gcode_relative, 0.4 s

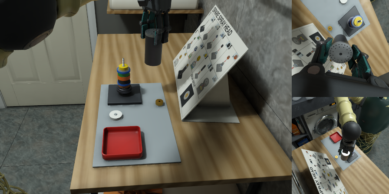R 746 258 232, -1 1 -100, -56 83 1, 56. Camera 644 -502 540, 8 80 -59, 100 -9 2

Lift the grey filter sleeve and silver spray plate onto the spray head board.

G91 G1 X5.7 Y2.5 Z-86.4 A0.0 B0.0 C0.0 S46.6
